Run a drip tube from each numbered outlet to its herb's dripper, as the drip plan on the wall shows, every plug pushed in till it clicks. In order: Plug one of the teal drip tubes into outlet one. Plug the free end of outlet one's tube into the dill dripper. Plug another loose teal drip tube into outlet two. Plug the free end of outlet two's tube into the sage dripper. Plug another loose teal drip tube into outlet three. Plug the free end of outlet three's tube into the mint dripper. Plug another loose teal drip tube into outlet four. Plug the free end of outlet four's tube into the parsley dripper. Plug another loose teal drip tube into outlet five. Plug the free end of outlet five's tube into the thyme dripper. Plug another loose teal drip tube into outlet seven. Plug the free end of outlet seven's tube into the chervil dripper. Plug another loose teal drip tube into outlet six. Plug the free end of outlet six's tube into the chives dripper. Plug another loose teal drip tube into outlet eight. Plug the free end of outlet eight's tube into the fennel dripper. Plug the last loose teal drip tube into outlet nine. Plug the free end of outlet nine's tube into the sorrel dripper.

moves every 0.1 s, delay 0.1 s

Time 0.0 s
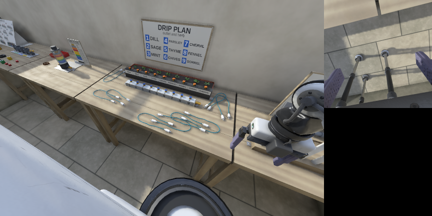C546 R571589291501600500590500457110e580547204 E525546

hold
B500501500
B500504500
B500509500
B500513500
B500517500
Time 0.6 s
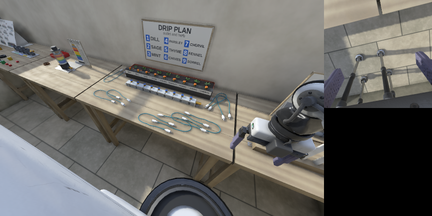C546 R571590291500600500590500457110e579547204 E525546

B501521500
B501526500
B500529500
B500532500
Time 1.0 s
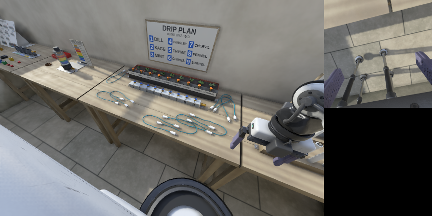C546 R571590291500600500590500457110e580547204 E525546

B500535500
B501538500
B501540500
B501541500
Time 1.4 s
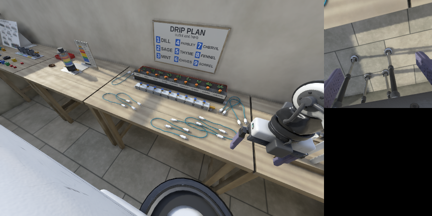C546 R571590291501600500590500457110e580547204 E525546

B500542500
B500544500
B501545500
B501545500
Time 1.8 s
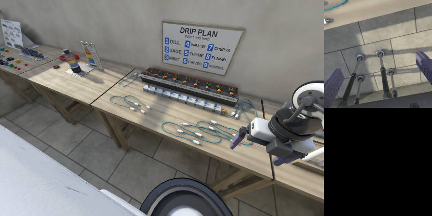C546 R571590291501600500590500457110e580547204 E525546

B501544500
B501543500
B501542500
B500541500
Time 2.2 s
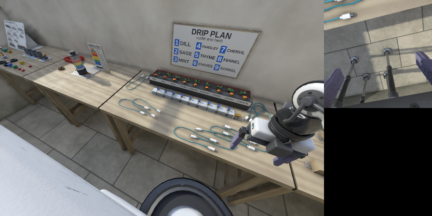C546 R571589291501600500590500457110e580547204 E525546

B500539500
B500537500
B501534500
B501530500
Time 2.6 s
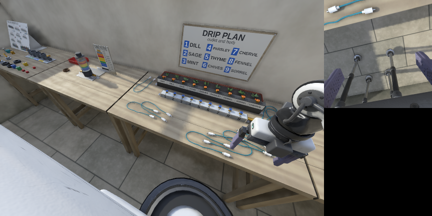C546 R571589291501600500590500457110e580547204 E525546

B501527500
B500524500
B500520500
B500515500
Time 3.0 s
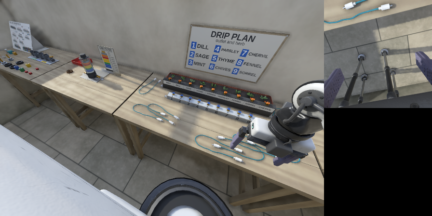C546 R571589291501600500590500457110e580547204 E525546

B500511500
B500507500
hold
hold
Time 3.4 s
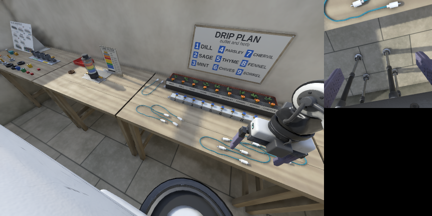C546 R571589291501600500590500457110e580547204 E525546

hold
B504500500
B514500500
B529499501
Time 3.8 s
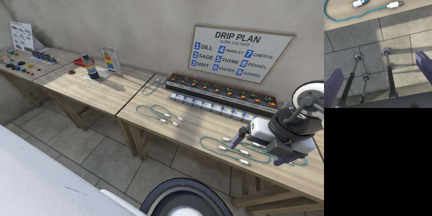C546 R571589291501600500590500457110e580547204 E525546

B543497501
B553496501
B558496501
B559496501
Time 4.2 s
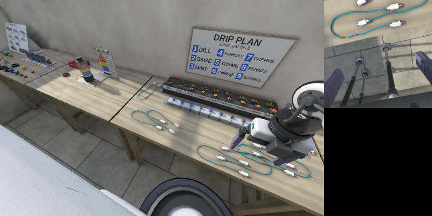C546 R571589291501600500590500457110e580547204 E525546

B556496501
B548497500
B535498500
B520498500
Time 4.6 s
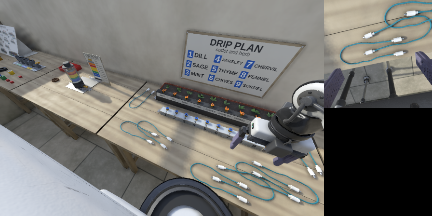C546 R571590291500600500590500457110e580547203 E525546

hold
hold
hold
hold
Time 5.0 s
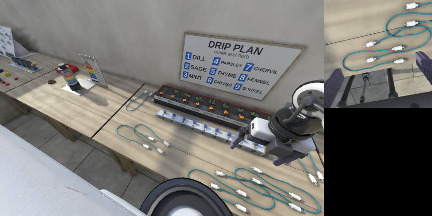C546 R571590291500600500590500457110e580547204 E525546

hold
hold
hold
E495500
E474500
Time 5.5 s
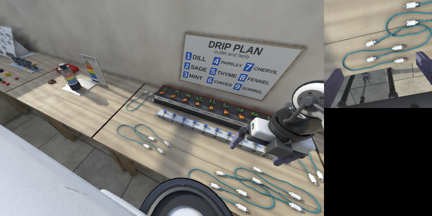C546 R571589291501600500590500457110e580547204 E525546

E442500
E411500
E394500
E396500
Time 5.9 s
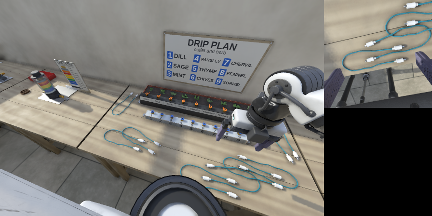C546 R559589304500600500597500475110e584547219 E514546

E419500
hold
hold
hold
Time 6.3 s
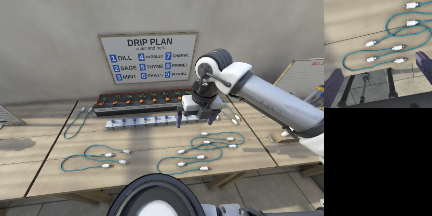C546 R529589320500600501599500512110e584547252 E493546

hold
hold
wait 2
R487499505503500500460
R473497510506499501460
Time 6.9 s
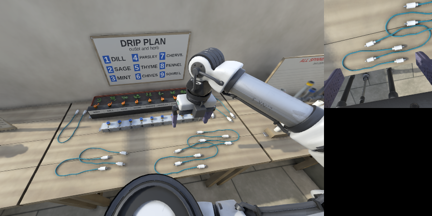C546 R526589321500600501599500515110e583547254 E491546

R460495515511498502460
R452494518515498503500
R448494519517498504500e492488526
R448494520518497504460e489485526
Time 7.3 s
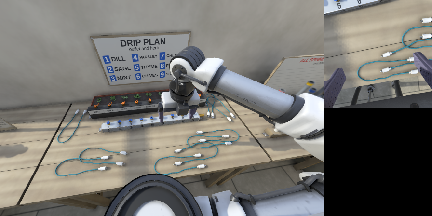C546 R511588327498599515599499517097e581544263 E491546

R448494520518497504460e489494536
R449494519517497504463e488501544
R458495516512498504500e486499538
R470496511508499503500e488500529
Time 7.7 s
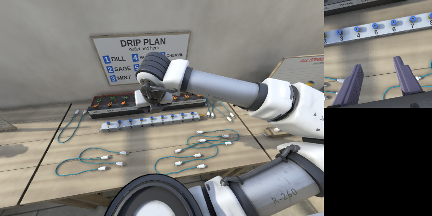C546 R489585335492592539598499521040e576540278 E491546

R484498506e493502518
Re498502507
hold
hold
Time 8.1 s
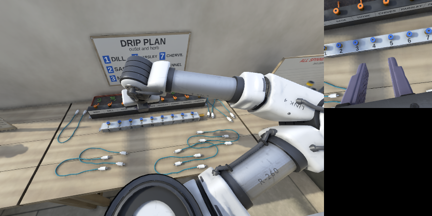C546 R481584339489588546598500522031e572540287 E491546

hold
hold
R487503505e490499518
R473507511500501499500e479502540
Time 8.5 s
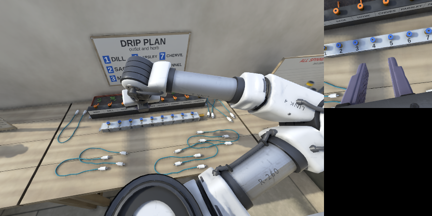C546 R480584339489588546598500522031e573540286 E491546

R460512517499507499500e462505561
R453514518497514500500e447509570
R453513517493525500500e435500565
R456511515491535500500e430488550
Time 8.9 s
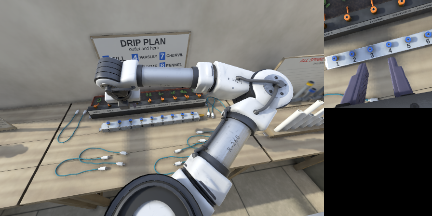C546 R463589346496590543600501507031e558542309 E491546

R461509513490540501500e434486536
R464509512490541503500
R467509512490540505500
R469508511491540507500
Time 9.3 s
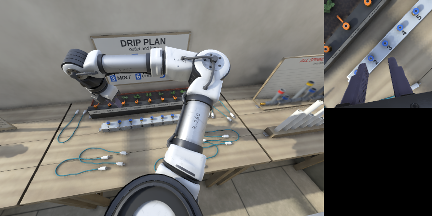C546 R447594352514596525587500451031e530538327 E491546

R470507511492540509500
R471507511493539510500
R472508511494539512500
R473508511495539513500
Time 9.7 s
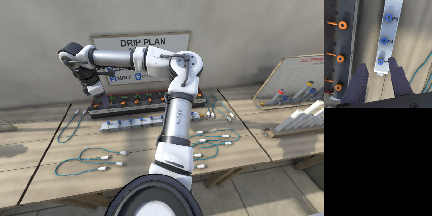C546 R434597357510599505545500411031e516541332 E491546

R473507511497539514500
R473507512499539515500
R474507511501539516500
R475507512504538517500
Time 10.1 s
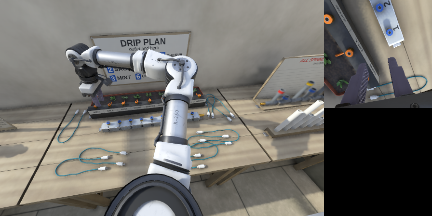C546 R422600362490599501488500401031e513545335 E491546

R475507512507538516500
R474506512509538516500
R474507511511538515500e494502502
R474507511513537514500e484505505
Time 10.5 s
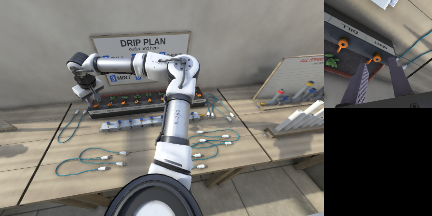C546 R412603367473594523437501422031e515544334 E491546

R473508512516537512500e471504506
R472507512518538510500e457509508
R471508512519538507500e441510506
R470510513520537505500
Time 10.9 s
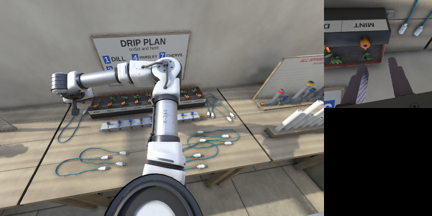C546 R400606372480580557406500466031e503547337 E491546

R467513513521537502500
R465517513520535500500
R463525513514524499500e418526479
R464533512507512499500
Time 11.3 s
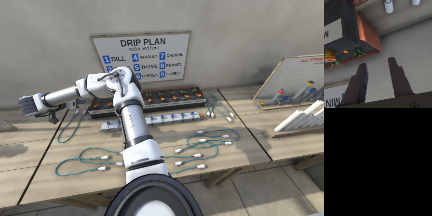C546 R385613378513560579401500516031e469554334 E491546

R476533509
R489530504
R497517502
R499506500
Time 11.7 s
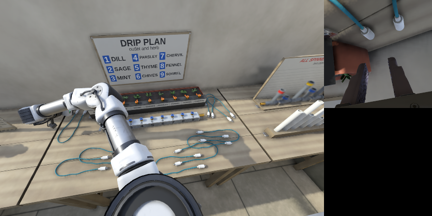C546 R376626381518557580402500522031e451564328 E491546

hold
hold
R503510501
R505519502
R505525502
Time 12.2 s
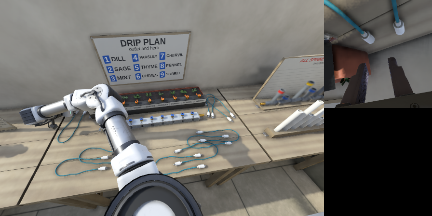C546 R377627381518557580402500522031e451566328 E491546

R504523501
R502517500
R501511500
R500505500
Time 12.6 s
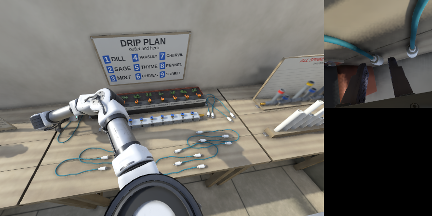C546 R378637382518557580402500522031e451571328 E491546

hold
R500501499500500500468
hold
hold
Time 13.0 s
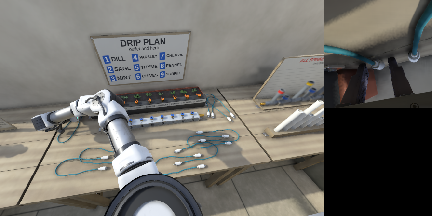C546 R378638382518557580402500522031e451572328 E491546

hold
hold
hold
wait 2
R501486500
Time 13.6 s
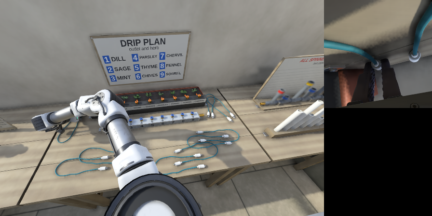C546 R379638382518557580402500522012e451572328 E491546

R503470498
R509454495499497500500
R515450492496493500500
R516455493490481501500
